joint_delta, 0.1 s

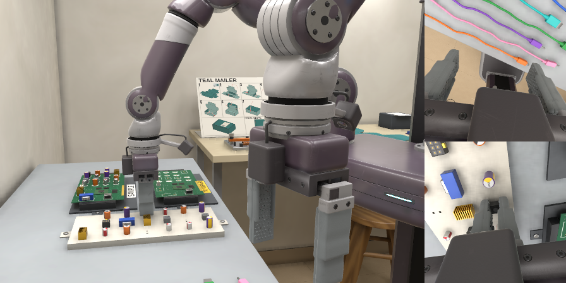R joints 21 31 21 100 0 27 -4, 419 -328 18, 0 0 -100, -29 -96 0, 12. L joints -6 18 14 106 0 43 6, 430 149 132, 0 0 -100, 0 -100 0, 94. Torso joints 651. Base. Camera 688 447 319, -47 -86 -19, -88 48 0

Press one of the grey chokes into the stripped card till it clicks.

R500473487509500530500488 B500500500
